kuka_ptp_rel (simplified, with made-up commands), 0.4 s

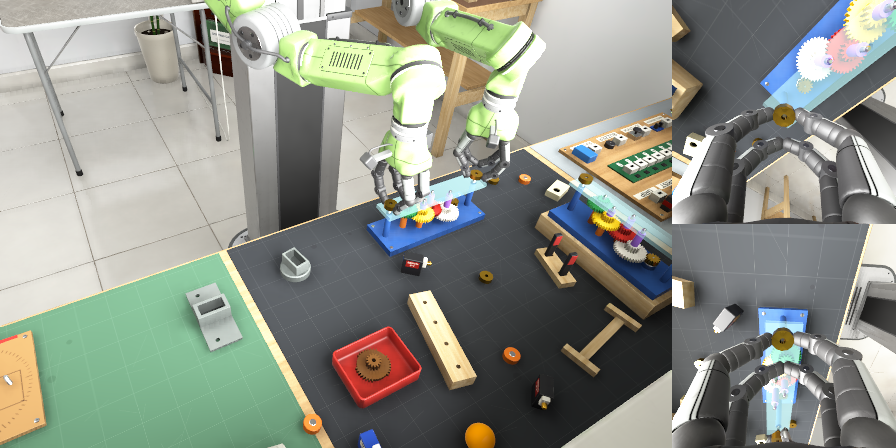R joints -24 -27 71 58 48 -127 -115, 420 -35 98, -1 5 -100, -100 -8 0, 18, tips 18 -18 146, 18 16 146, -18 5 142, -18 -5 142. L joints -6 -39 79 60 45 -129 98, 408 170 99, -4 3 -100, -70 -72 0, 19, tips 19 17 147, 18 -18 146, -18 -7 143, -18 5 142. Torso joints 729. Base. Camera 953 -506 688, -61 39 -69, 49 87 6

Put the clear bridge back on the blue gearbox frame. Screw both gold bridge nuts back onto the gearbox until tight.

R: PTP_REL {A1 0.49, A2 -1.96, A3 6.06, A4 -6.39, A5 -5.50, A6 6.26, A7 45.36}
R: GRIP(3.4)
R: SET_thumb({thumb_x 0.3, thumb_y -2.4, thumb_z 2.0})
R: SET_index({index_x 0.0, index_y 3.2, index_z 3.0})
R: SET_middle({middle_x 0.0, middle_y 3.1, middle_z 2.6})
R: SET_ring({ring_x 0.0, ring_y -2.8, ring_z 2.9})
L: PTP_REL {A1 0.19, A2 4.90, A3 -8.25, A4 6.70, A5 0.34, A6 -1.92, A7 -49.39}
L: GRIP(4.5)
L: SET_thumb({thumb_x 0.1, thumb_y 4.3, thumb_z 1.8})
L: SET_index({index_x 0.0, index_y -6.8, index_z 3.3})
L: SET_middle({middle_x 0.0, middle_y -5.6, middle_z 2.1})
L: SET_ring({ring_x 0.0, ring_y 5.3, ring_z 2.1})
SET_torso({t1 -1.0})
